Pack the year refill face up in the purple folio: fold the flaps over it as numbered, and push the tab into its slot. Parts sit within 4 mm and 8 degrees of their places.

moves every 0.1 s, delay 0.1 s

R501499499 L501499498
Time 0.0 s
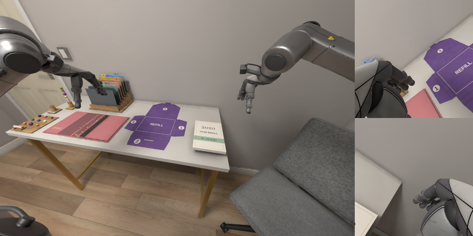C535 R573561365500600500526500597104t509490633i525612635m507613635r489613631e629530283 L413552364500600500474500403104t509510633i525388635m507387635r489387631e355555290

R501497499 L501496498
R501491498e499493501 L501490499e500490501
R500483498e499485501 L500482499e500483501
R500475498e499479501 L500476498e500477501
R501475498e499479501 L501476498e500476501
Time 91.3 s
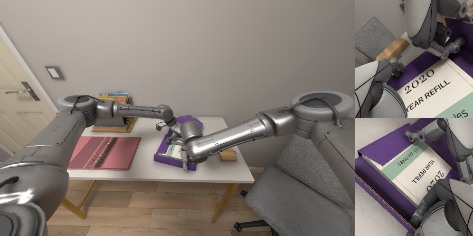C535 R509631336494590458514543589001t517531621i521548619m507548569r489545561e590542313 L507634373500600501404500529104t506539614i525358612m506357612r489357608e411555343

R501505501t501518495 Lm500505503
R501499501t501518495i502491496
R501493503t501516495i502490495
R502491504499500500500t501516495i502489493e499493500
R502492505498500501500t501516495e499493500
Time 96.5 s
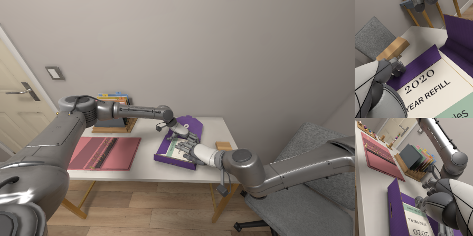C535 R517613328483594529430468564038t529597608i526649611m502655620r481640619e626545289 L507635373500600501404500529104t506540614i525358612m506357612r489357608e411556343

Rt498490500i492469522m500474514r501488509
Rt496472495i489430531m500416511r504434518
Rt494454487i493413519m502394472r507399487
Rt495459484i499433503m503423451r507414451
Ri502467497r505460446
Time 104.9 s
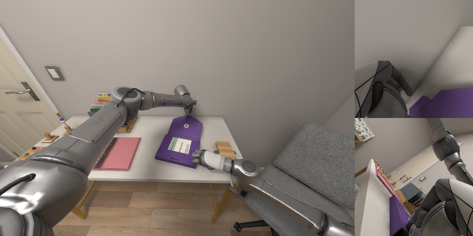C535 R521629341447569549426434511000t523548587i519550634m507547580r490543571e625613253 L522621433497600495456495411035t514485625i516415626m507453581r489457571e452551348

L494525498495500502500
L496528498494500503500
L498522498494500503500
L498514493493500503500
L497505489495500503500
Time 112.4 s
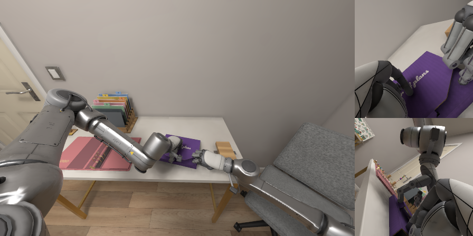C535 R521629341447569549426434511000t523548587i519549633m507547580r490543571e626613254 L499628352504600509457510410036t513486625i517415626m507453581r489457571e404549341

L501506503493500503500t500497499e507488503
L500506502494500503500t501496500i500500502e508492502
L500507501494500503500e506497502
Le503498502
Lt500501500i501504501
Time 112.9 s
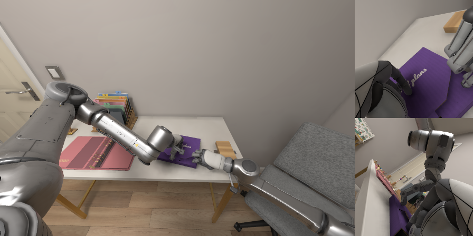C535 R521629341446569549426434511000t523548587i519549633m507547580r490543571e626613254 L500628354500600500456500410035t514483625i515411626m507453581r489457571e406544342

Li501505501
hold
Li501506500
Li501506500
L499501498i501506500
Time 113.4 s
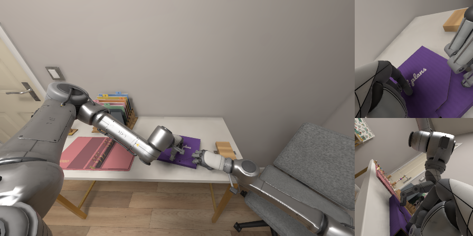C535 R521629341446569549426434511000t523548587i519548633m507547580r490543571e625614254 L500630354499600499456499410035t514484625i516412627m507453581r489457571e407545342

L499498498496500502500i501505500
L498494496495500502500
L498491494496500502500
L498490492
L498491490502500500500i500499500
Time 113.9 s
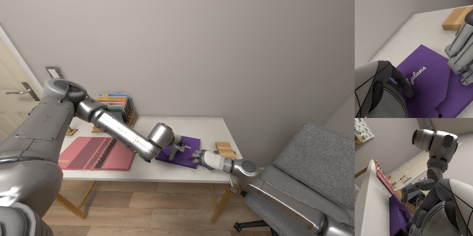C535 R521629341446569549426434511000t523548587i519548633m507547580r490543571e625613254 L499628352497600494456493410032t514484625i517418627m507453581r489457571e407541341

L498492490504500498500
Li500498499
Li500498499
L500500499
Li500498500
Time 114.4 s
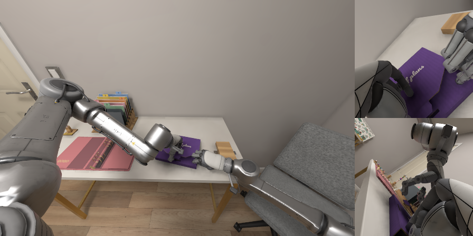C535 R521629341447569549426434511000t523548587i519548633m507547580r490543571e625614254 L498625349499600497456497410033t514484625i517417626m507453581r489457571e405541341

L500498501
R501504501 L502493506499500501500
R502504502 L504490509
L504493509502500499500
R502503502 L503499509506500497500i499499501
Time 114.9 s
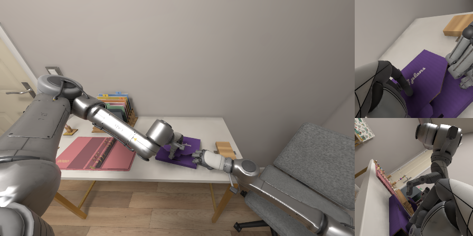C535 R521630341446569549426434511000t523548587i519549633m507547580r490543571e625614254 L499622352498600496456496410034t514484625i517415626m507453581r489457571e406538341

R502503502 L502503509508500497500
R502503502 L502505508507500497500e499510501
L502505508i500501500
L503503509t500499501
L503501508497500501500
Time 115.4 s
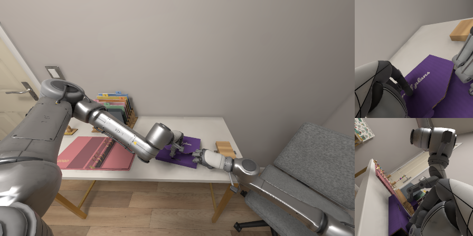C535 R521629342446569549426434511000t523548587i519549633m507547580r490543571e625613254 L501623357503600506456506410036t514485625i516414627m507453581r489457571e405542341

L502500506495500502500
L502499503496500502500
Lt501496500
L500500500499501501500t501496499
Lt501495499i501499500
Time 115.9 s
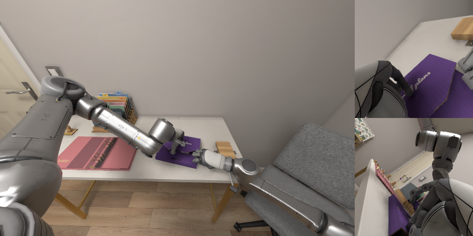C535 R521629342446569549426434511000t523548587i519549633m507547580r490543571e625613254 L501623359500600501456501410036t513486626i516415626m507453581r489457571e407540341

L500501500499500500500
hold
Lt501496499
hold
L501500499498500501500t501496499
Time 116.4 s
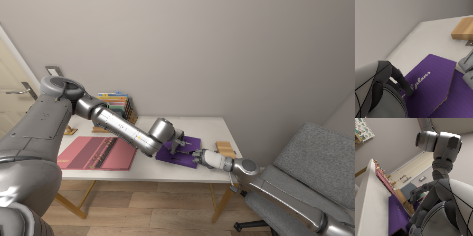C535 R521629342447569549426434511000t523548587i519549633m507547580r490543571e625613254 L501623359501600501456501410035t514485625i516414626m507453581r489457571e407539341

L501499497496500502500
L500500494499501501500t501496500i500500501
L498502489504501498500
L496504485506500497500
L496505483i501503501
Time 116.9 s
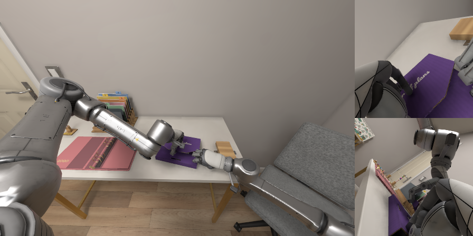C535 R521629342446569549426434511000t523548587i519549633m507547580r490543571e625613254 L500623356502600503456504410035t514483625i516411627m507453581r489457571e406540341

L497507485i500504500
L498509489499500501500t500501500i500503500e502503502
L499508493t499503500e503502502
L500504496e502503501
hold
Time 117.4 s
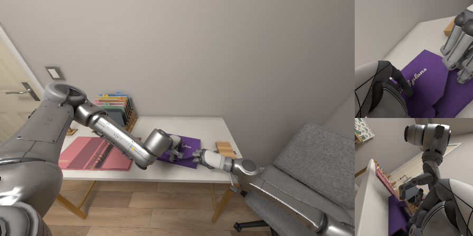C535 R521629342446569549426434511000t523548587i519549633m507547580r490543571e625613254 L499627351502600505457505410032t514482625i516415627m507453581r489457571e405545341

Lt500501500i500501499
hold
hold
L500501501504500498500
L500502502509500496500i500499500
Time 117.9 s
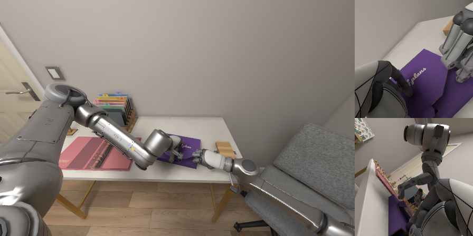C535 R521629342447569549426434511000t523548587i519549633m507547580r490543571e625613254 L499627350502600504457505410034t514484625i516416626m507453581r489457571e405545341

L500503503508500496500
L501502504
Li500499500
L501499501501500500500
Li500499501
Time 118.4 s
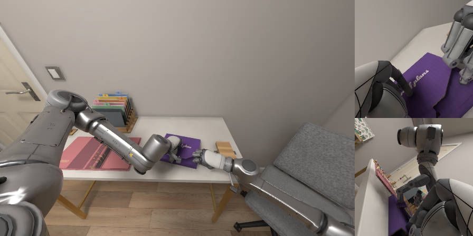C535 R521629342447569549426434511000t523548587i519549633m507547580r490543571e625613254 L499628353507599513457515411035t514485625i516415626m507453581r489457571e403551340

hold
Lt500499500
L501501500
L501503501499500501500t500499501
L501503501497500501500
L501501500496500502500i500500499
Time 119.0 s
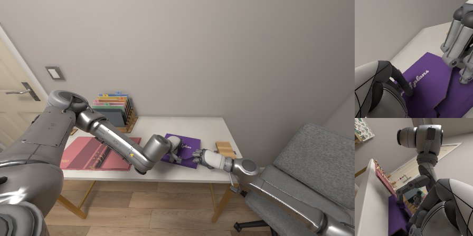C535 R521629342447569549426434511000t523548587i519549633m507547580r490543571e625613254 L499629353506599513457514411035t514485625i516414627m507453581r489457571e404551341

Lt500498500
hold
L500500500499500500500
Lt500499499
Li500500501
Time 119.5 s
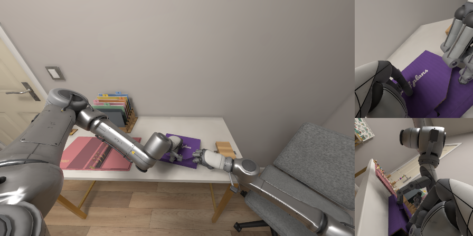C535 R521629342447569549426434511000t523548587i519549633m507547580r490543571e625613254 L500629353505599509457510411034t514484626i516414626m507453581r489457571e404550341

hold
L500498501495500503500
L501496502488500506500e510475503
L504496509489500505500e512474504
L506498518t500501500e510486503
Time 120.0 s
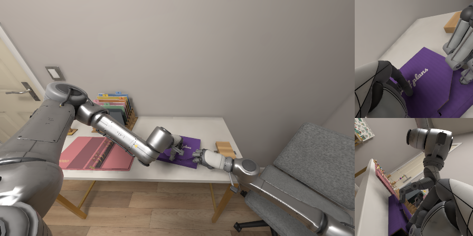C535 R521629342447569549426434511000t523548587i519549633m507547580r490543571e625613254 L500628354499600499456499410034t514483625i516414627m507453581r489457571e406545341

L507500525e508496503
L507501527501500500500
L508500528502500499500
L508500529503500499500
L508500529503500499500
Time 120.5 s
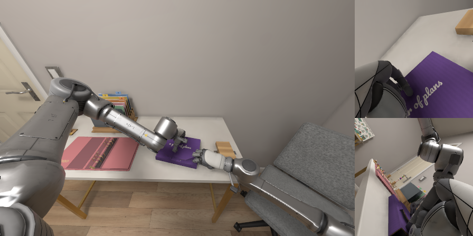C535 R521629342447569549426434511000t523548587i519549633m507547580r490543571e625613254 L504629367499600498456498410034t514484625i516414627m507453581r489457571e410541343

L508501529e510501504
L508502527499500500500
L507502525496500502500
L505504519491500504500
L503506511487500506500
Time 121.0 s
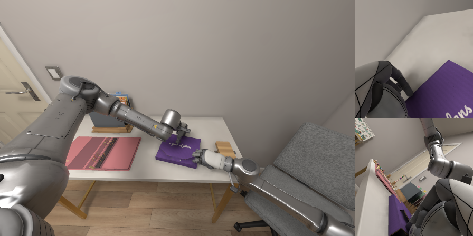C535 R521629342447569549426434511000t523548587i519549633m507547580r490543571e625613254 L508629382497600495456494410034t514485625i517416626m507453581r489457571e417541345

L502505505490500505500
Lt500498501
hold
hold
L499500498
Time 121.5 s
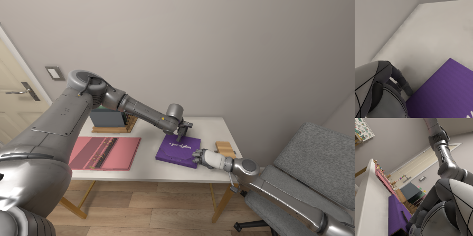C535 R521629342447569549426434511000t523548587i519549633m507547580r490543571e625613254 L508631383492598483457481412035t514484626i516414627m507453581r489457571e424536346

L499500496500500500500
L499500496t500499500
L499500496
L499500496
L499500495
